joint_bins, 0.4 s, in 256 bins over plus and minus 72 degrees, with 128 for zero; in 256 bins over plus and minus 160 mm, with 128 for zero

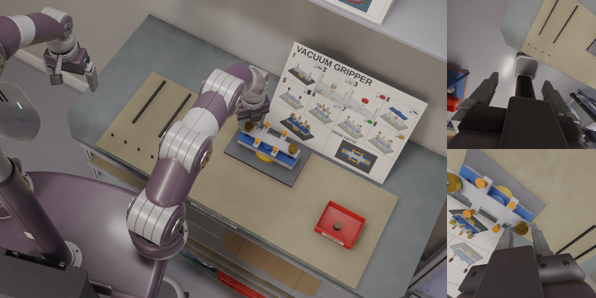R joints 14 55 25 62 0 38 134, 534 -307 130, -1 0 -100, -53 85 0, 41. L joints -8 0 28 102 0 49 7, 397 142 370, 0 0 -100, 0 -100 0, 94. Torso joints 920. Base. Camera -349 -407 1627, 46 9 -88, 25 -97 3

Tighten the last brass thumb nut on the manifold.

128 96 137 156 128 122 128 146 128 128 128 128 128 128 128 255 128 128 128 128
